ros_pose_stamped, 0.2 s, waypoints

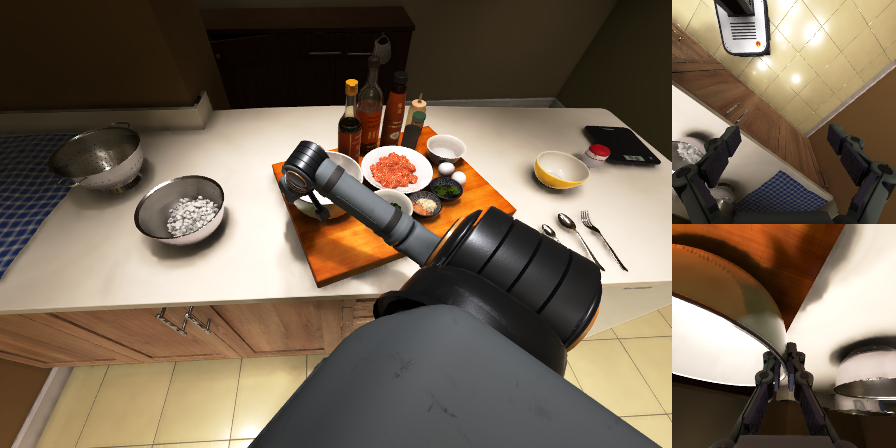R 515 -345 118, 50 -16 -85, 18 98 -9, 6. L 402 337 379, 0 0 -100, 0 100 0, 106. Camera 104 -56 639, 41 -45 -79, -74 -67 0
right_pose: {position: {x: 0.5149, y: -0.3450, z: 0.1183}, orientation: {x: 0.073, y: 0.960, z: -0.066, w: 0.263}}
right_gripper: {position: 0.0056}
left_pose: {position: {x: 0.4022, y: 0.3371, z: 0.3794}, orientation: {x: 0.000, y: -1.000, z: 0.000, w: 0.001}}
left_gripper: {position: 0.1060}

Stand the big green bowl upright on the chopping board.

right_pose: {position: {x: 0.5154, y: -0.3454, z: 0.1174}, orientation: {x: 0.071, y: 0.961, z: -0.072, w: 0.257}}
right_gripper: {position: 0.0389}
left_pose: {position: {x: 0.4021, y: 0.3369, z: 0.3796}, orientation: {x: 0.000, y: -1.000, z: 0.000, w: 0.000}}
